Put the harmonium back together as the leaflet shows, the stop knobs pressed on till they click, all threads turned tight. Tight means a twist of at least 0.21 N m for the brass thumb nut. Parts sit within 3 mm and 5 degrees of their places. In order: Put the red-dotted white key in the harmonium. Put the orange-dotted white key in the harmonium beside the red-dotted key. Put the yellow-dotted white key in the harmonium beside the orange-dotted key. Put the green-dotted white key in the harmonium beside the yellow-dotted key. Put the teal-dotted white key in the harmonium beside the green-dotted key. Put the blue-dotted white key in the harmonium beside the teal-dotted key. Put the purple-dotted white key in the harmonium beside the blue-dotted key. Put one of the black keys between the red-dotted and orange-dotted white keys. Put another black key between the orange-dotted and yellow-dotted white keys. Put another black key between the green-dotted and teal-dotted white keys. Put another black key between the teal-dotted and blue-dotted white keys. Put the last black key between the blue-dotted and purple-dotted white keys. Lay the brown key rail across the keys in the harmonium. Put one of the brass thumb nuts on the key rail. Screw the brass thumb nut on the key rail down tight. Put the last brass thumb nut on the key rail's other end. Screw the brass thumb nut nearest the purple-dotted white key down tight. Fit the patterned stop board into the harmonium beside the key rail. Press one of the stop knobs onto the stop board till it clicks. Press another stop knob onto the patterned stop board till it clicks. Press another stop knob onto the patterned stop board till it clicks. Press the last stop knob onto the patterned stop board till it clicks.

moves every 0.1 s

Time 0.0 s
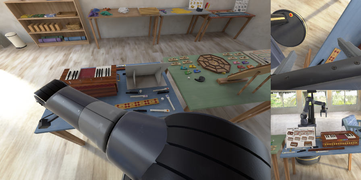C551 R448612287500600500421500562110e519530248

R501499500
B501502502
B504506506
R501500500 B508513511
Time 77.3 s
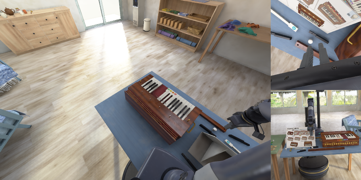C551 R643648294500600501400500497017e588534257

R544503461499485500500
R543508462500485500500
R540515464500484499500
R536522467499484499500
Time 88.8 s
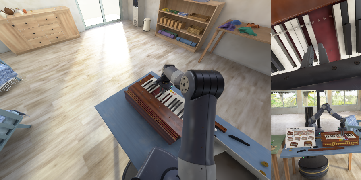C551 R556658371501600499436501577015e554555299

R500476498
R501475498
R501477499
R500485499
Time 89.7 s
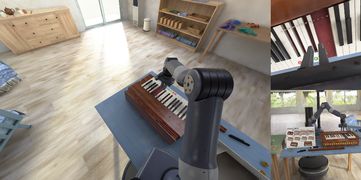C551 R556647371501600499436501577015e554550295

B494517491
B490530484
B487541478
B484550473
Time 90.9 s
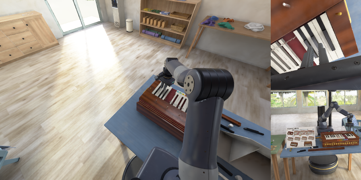C551 R557647371501600499436501577015e555550295

hold
hold
hold
hold
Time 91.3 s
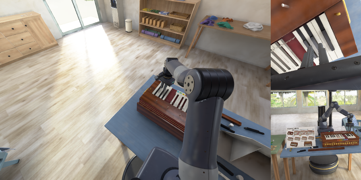C551 R556647371501600499436501577015e554550295

R500491498500500500513
R503483495
R507485488
R510492481500499500500
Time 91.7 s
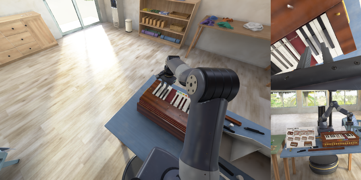C551 R558642369501600499436501577028e554547292

R513496478
R513498477500499500500
R513499477
R513498477500499500500
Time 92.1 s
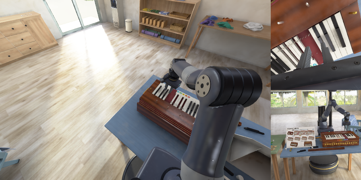C551 R563642360500600499435501576028e556542286

R513499477
R513499477
R515499475500499500500
R516499471
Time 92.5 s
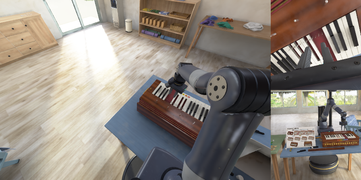C551 R569641350500600499434501575028e559537279

R521499463500499500500
R526499455500498500500
R530499449500498500500
R531500446500498500500
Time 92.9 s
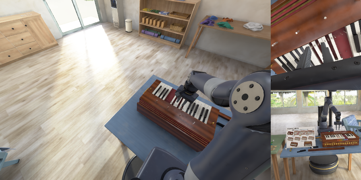C551 R580641331500600500432500573028e562531267

R531500447
R531499447499498499500
R531499446499498499500
R531500446500498500500
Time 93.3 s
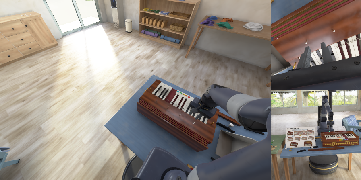C551 R593641309500600500430500571028e564526253

R532500446500498500500
R532500446499498500500
R531499446
R532499446499498499500
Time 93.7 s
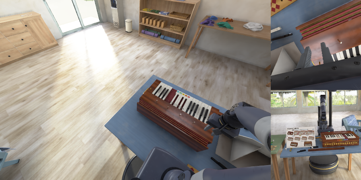C551 R606641285500600500428500570028e564524242

R532500446
R533500445499498500500
R533500445499498500500
R532499446499498499500
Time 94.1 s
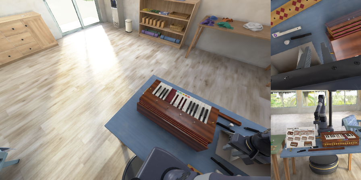C551 R620641262499600500426499567028e566523236

R533499445499498499500
R532500446499498500500
R533500446499498500500
R533500445
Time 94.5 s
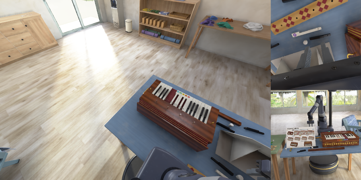C551 R633641239500600501424499565028e572524232

R533499445499498499500
R532499446499498499500
R532499446499498500500
R533500445499498500500
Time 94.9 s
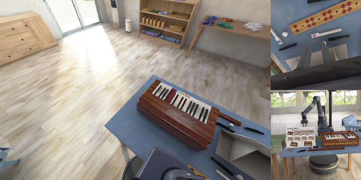C551 R647641216500600501422500563028e583528225

R533501445499498500500
R532504446499498500500
R531510449499498500500
R530517451499498499500
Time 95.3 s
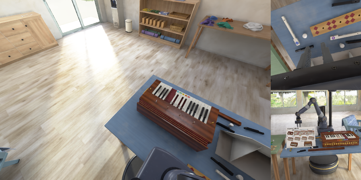C551 R660643194499600500420499561028e595535215

R527527455500498499500
R524536460500497500500
R520542468499497500500
R517543474499498499500
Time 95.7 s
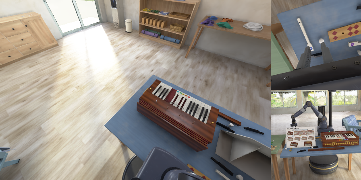C551 R670658176499600501418499557028e609548204

R513537481499499499500
R510529486499499499500
R506522490
R504517493500499500500
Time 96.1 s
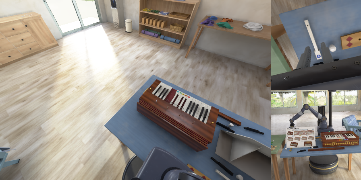C551 R674671169500600500417500556028e616558198

R502510497500499500500
hold
hold
hold
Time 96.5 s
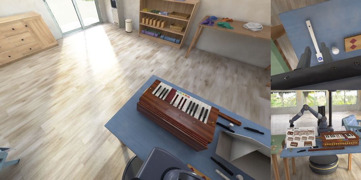C551 R675674169500600500417500555028e617560197

hold
R499499501
hold
R499499501
R499500501
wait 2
R501505502
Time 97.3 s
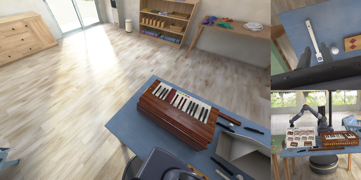C551 R675674169500600500417500555028e617560197

R504512503
R506519503
R507523503
R505523503
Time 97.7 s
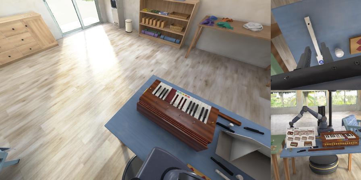C551 R678683170500600500417500555028e621565196

R503521502
R501517501
R500513501
R500506501
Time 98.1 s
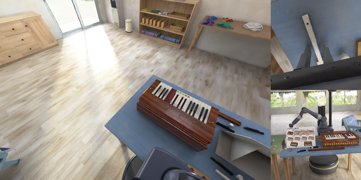C551 R678690170500600500417500555028e624571196

hold
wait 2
R499500500500500500472
hold
hold
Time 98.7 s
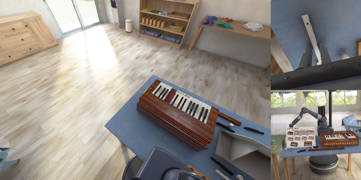C551 R678690170500600500417500555017e624571196

hold
hold
hold
R499494501
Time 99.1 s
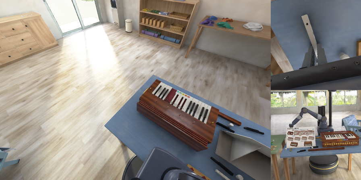C551 R678690170500600500417500555010e624571195

R499485501
R498477502
R497471505
R494467510
